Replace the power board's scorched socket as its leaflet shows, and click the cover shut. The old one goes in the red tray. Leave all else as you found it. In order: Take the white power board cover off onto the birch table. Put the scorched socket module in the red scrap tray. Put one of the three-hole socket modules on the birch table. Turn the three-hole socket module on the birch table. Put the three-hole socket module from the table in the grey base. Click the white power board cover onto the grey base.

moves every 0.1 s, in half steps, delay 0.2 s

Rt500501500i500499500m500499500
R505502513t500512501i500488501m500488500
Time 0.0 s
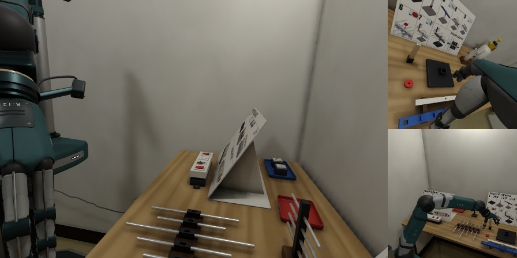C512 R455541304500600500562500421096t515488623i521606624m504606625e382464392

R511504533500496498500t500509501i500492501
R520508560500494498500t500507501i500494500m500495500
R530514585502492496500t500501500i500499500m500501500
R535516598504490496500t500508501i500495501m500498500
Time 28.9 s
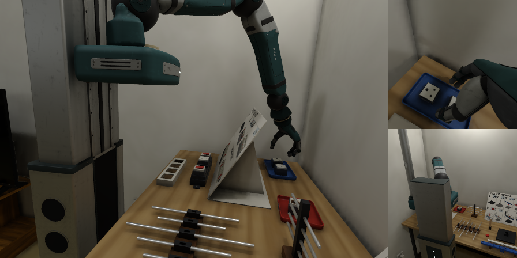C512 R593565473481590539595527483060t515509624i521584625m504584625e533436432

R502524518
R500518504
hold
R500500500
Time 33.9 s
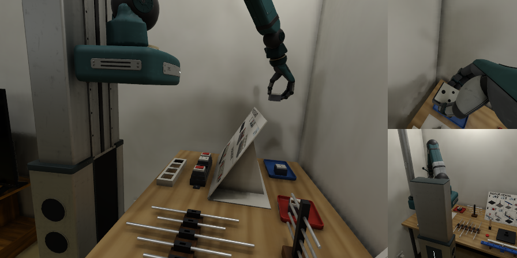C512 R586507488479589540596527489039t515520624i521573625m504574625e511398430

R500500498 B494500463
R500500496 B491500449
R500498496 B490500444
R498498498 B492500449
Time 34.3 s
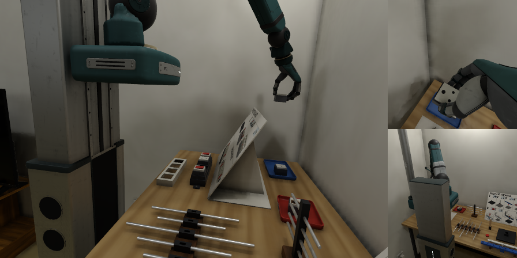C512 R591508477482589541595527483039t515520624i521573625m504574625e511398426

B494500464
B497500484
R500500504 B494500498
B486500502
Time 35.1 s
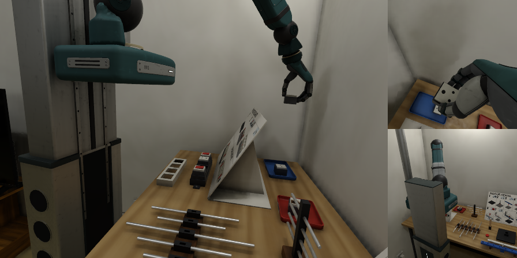C512 R590508461487589543592528471039t515520624i521573625m504574625e506398419

B443500499
B438500499
B434500499
B432500499
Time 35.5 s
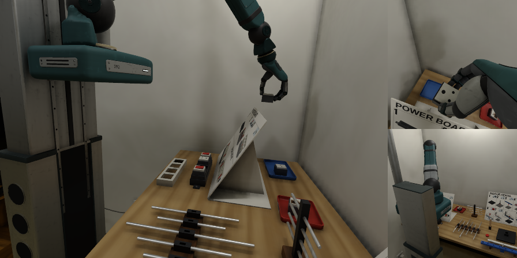C512 R572508467487589543592528471039t515520624i521573625m504574625e486398425

B431500499
B432500499
B434500500
B438500500
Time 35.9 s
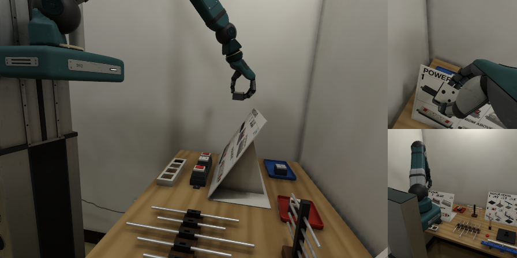C512 R540507477487589543592527470039t515520624i521573625m504574625e458398434

B444500500
B451500500
B459500500
B467500499
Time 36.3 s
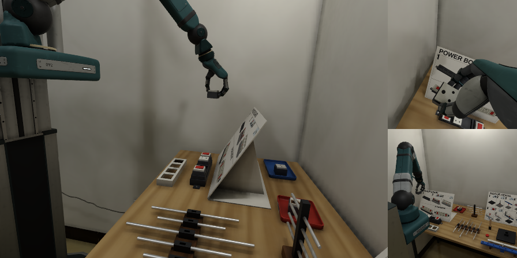C512 R516507485488589543592527470039t515520624i521573625m504574625e433398442

B477500500
B487500500
hold
Rt499510498
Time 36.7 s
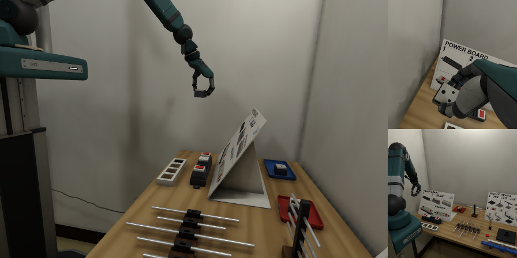C512 R504507489488589543592527470039t515520624i521573625m504574625e419398447

hold
hold
hold
hold
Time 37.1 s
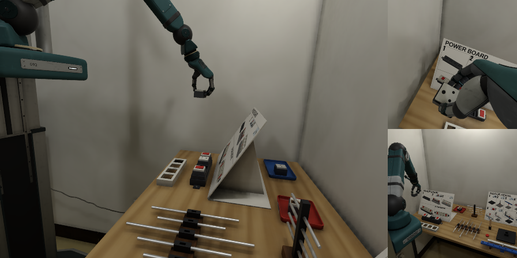C512 R504507489487589544591527470039t514520624i521573625m504575625e418398447

hold
R496520504
R491542509500498500500
R487570515500496500500t501510499
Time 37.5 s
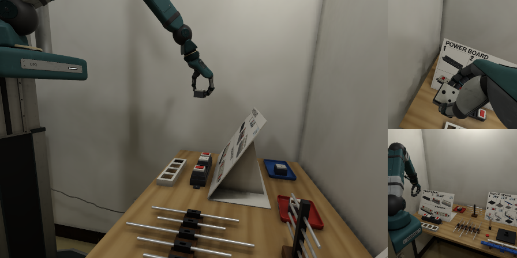C512 R504508489488589544591527470039t514520624i521573625m504575625e418398447

R482590518500496500500
R480598520500496500500
R480600518500496500500
R480600518500496498500
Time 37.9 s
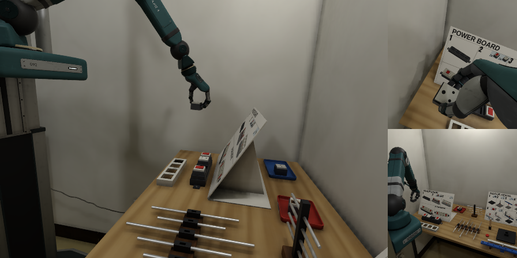C512 R501521492486589543592528472039t514520624i521573625m504575625e423405451

R480600520500494498500
R480600520
R482600518500496500500
R485596515
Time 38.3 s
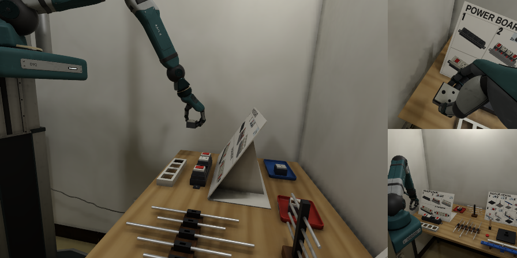C512 R497543496485589542593527476039t515520625i521573625m504575625e429418456

R489592509500498500500
R494586503t502510498
R498580500
R500566500
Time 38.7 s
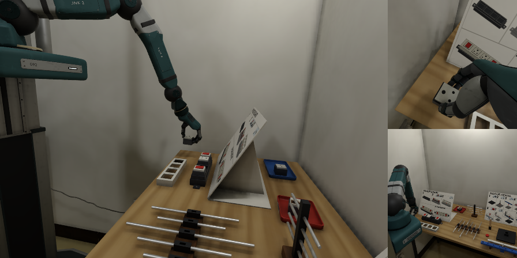C512 R493564500483589542594528478039t515520625i521573625m504575625e434434461

R500552498
R500536498
R500522498
R500510498
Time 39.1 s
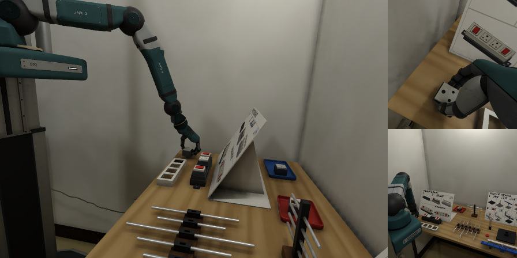C512 R493580500483589542594528479039t516520624i521574625m504575625e436448462

hold
hold
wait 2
Rt500505499i500497499m500498499
Rt499500500i500499500m500499500
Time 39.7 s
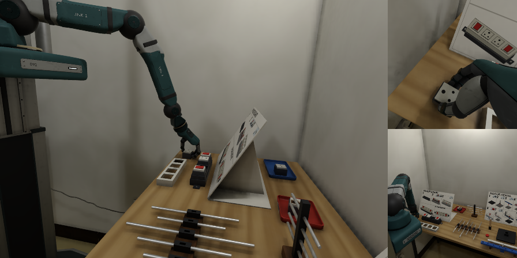C512 R493582500483589542594528478039t516520624i521574625m504575625e436451462

Rt500498500i500502500m500502500
Rt500496500i500504500m500505500
Rt500496500i500505500m500505500
Rm500502500
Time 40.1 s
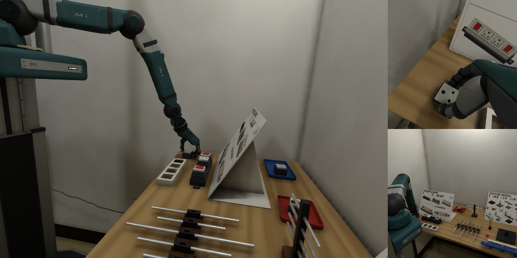C512 R493582500483589542594528478043t516518624i521575625m504576625e436451462

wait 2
R500498500t500493500i500507500m500506500
R500496500
R500494500t500491500i500508500m500509500
Ri500505500
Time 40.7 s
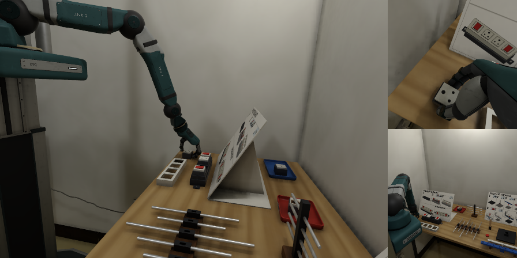C512 R493582500483589542594528478053t515513625i521581625m504580625e436451462

hold
hold
R500500502498494500500
R500498502492484499500
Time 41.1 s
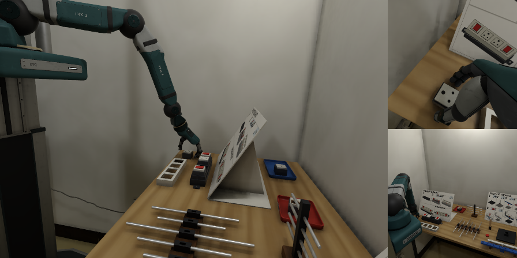C512 R493581500483589542594528478069t515505625i521589626m504589625e436450462

R502498504486474497500
R501496506480462496500
R499498506476454494500
R499498506477450492500
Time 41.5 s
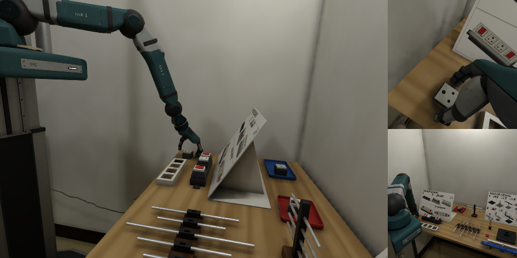C512 R493581500481591537595526485070t515504625i521589625m504589625e436450463

R499500506479450490500
R499500508479450488500
R495500506481450486500
R495500506481450484500
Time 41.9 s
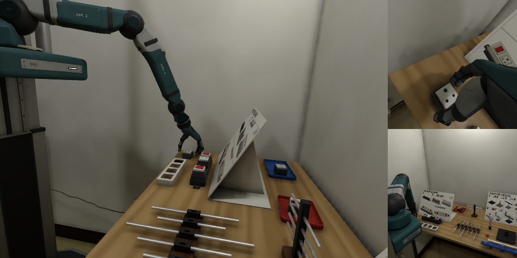C512 R493581500477597511596520519070t515504625i521589625m504589625e436451464

R495502506482450482500
R495502506482452480500
R493502505484452478500
R492502503484454476500
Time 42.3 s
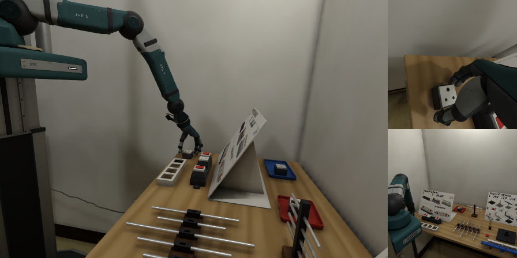C512 R493581501489599490585515551070t515504625i521589625m504589625e435451466

R492504501485454472500
R494504503485456470500
R492506503487460471500
R492506501489466473500
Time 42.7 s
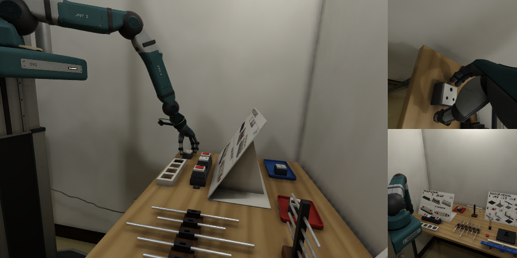C512 R492582501513597478565509576070t515504625i521589625m504589625e434450468

R494506499490476477500
R496504498494484483500
R498502498497490490500
hold
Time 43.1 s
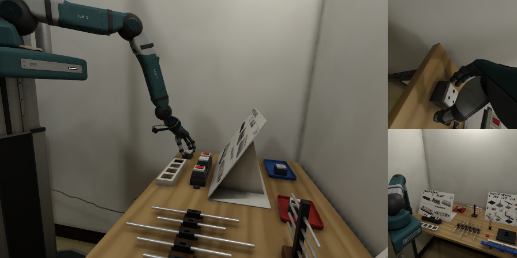C512 R492583501537589476545505589070t515504625i521589625m504589625e433451469

hold
hold
Rt500512500i500489500m500488500
Ri500488500
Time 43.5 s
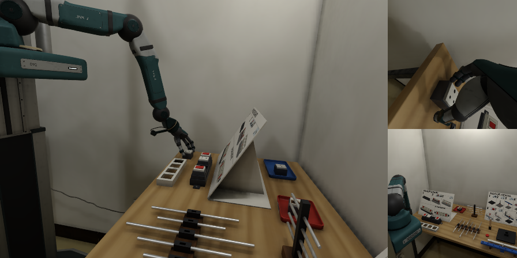C512 R492583501543587476542505591070t515504625i521589625m504589625e433452469

Rt500511500i500489500m500488500
Rt500509500m500495500
Rt500502500i500495500m500495500
Rt500499500i500499500m500499500
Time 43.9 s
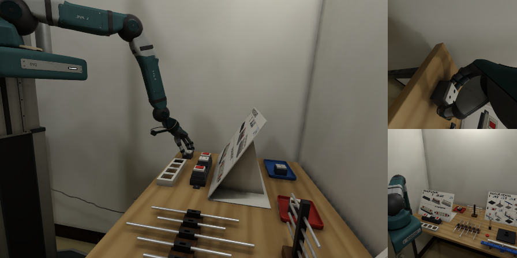C512 R492583501543587476542505591046t515516625i521577626m504576625e433452469

Rt500500499i500498499
Rt500502499
R500500500502504502500t500505500i500497500m500497500
R504498500505512509500t500504500
R506498501510522517500
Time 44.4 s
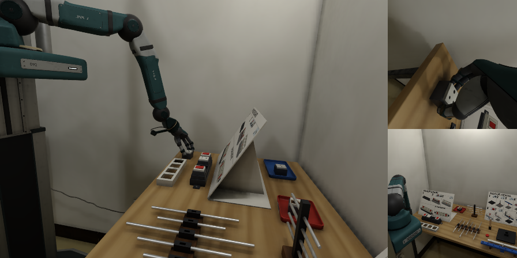C512 R492583501543587476542505591043t516516624i521574625m504576625e433452469

R508498499516534526500m500498499
R508498499519540528500
R506498497522544526500
R504498496524546524500
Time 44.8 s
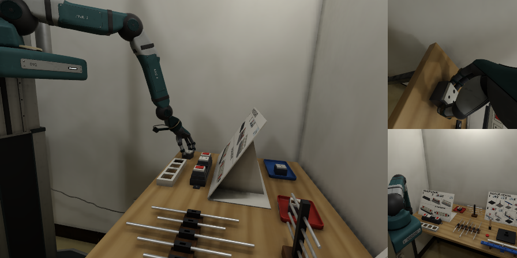C512 R493583501528593477555504584042t515517625i521573626m504575626e433451468

R504500496524546522500
R504500496524546518500
R503500494527546515500
R503500492527546513500
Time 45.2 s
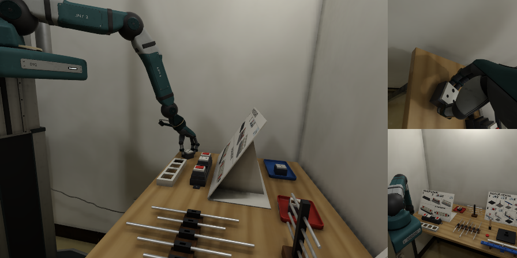C512 R493583501504599489579504561042t515517625i521573626m504575625e434451466

R503502492529546511500
R501502494527542509500
R499502494526538506500
R499502494522530504500
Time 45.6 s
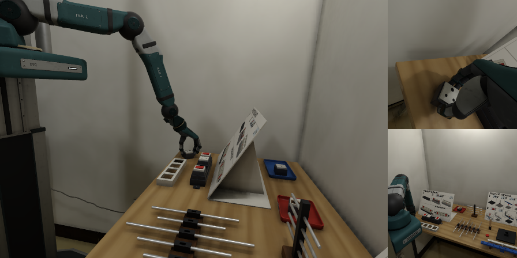C512 R493583501494599510595503532042t515517625i521573626m504575625e435451465

R500502496516520502500
R500500498508512501500
hold
hold
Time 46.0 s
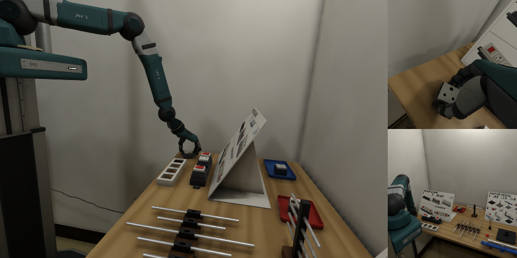C512 R493583500494596527599503510042t515517625i521573626m504574625e436452464

R500500500500500500500m500499500
Rt500501500i500499500
Rt500499500i500501500m500501500
Rt500497500i500503500m500503500
Rt500495500i500506500m500506500
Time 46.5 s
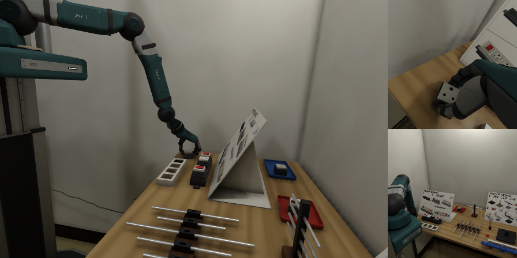C512 R493583500494596529600503508042t515517625i521573626m504575625e436452464

Rt500495500i500507500
Rt500498500
hold
Rt500501500
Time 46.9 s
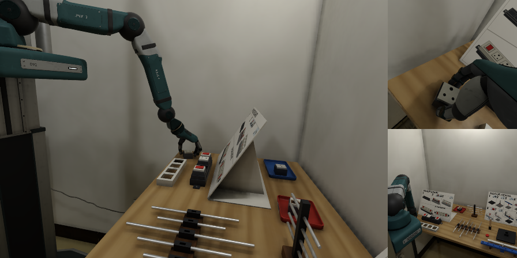C512 R493583500494596529600503508053t515512625i521580626m504580625e436452464

R498498500496494498500
R498494502492488495500
R498494502493486493500
R498496500494490495500
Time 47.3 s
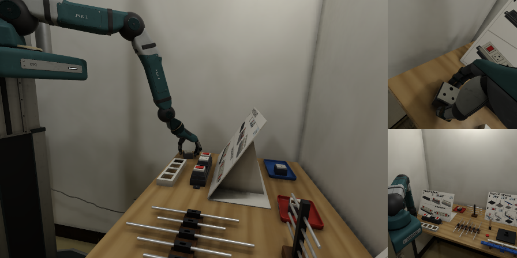C512 R493583500495596527599502511054t515512625i521581626m504581625e436452464

R498498500496494498500
hold
hold
Rt500506500i500494500m500494500
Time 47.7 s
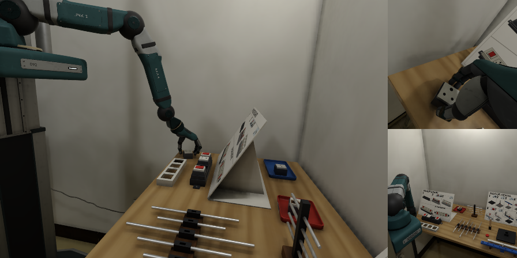C512 R493582500496597522598500518054t515513625i521581626m504581625e436451464

Rt500512500i500488500m500488500
Rt500512500i500489500m500489500
Rt500506499i500497499m500499500
Rt501517496i499492497m500498498
Rt502527492i499485496m500494497
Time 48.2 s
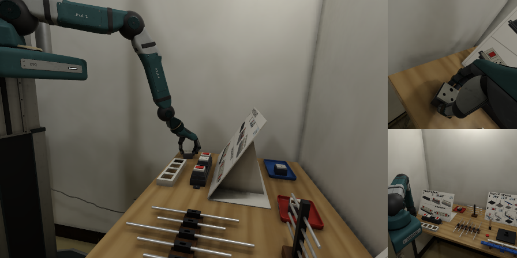C512 R493582500496597522598500517040t515518625i521573626m504573626e436451464

R500496500t502527492i499483496m500492497
R500478500t502528492i500480495m501488497
R500456498t502527492
R503428492500502500500
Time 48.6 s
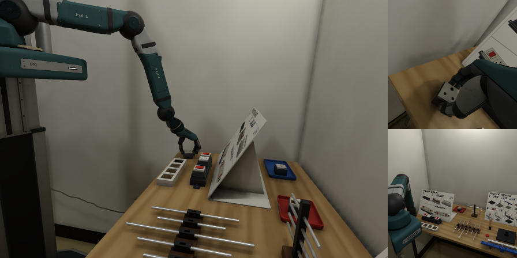C512 R492582500496597522598500517038t515521624i521574625m504575625e436451464

R504414482500504500500m500489497
R512428453500508500500
R521456424500514500500
R527480406500518502500
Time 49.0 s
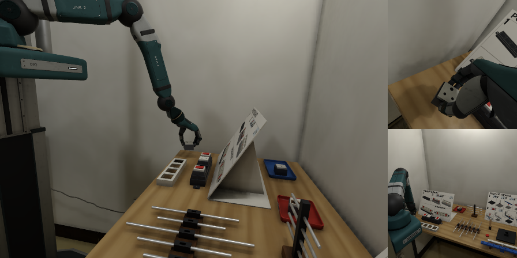C512 R493568498497597523599500516038t515521624i522574625m505574625e434438462

R528492400500520502500
R528496398500520500500
R528498396500520500500
R528498394500520500500
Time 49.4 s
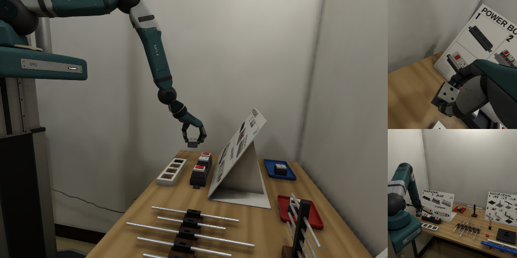C512 R498562480499597523600500504038t515521624i522574625m504574625e437431452

R528498396500520500500
R525500408498518500500
R521502422498514500500
R513512449498508500500
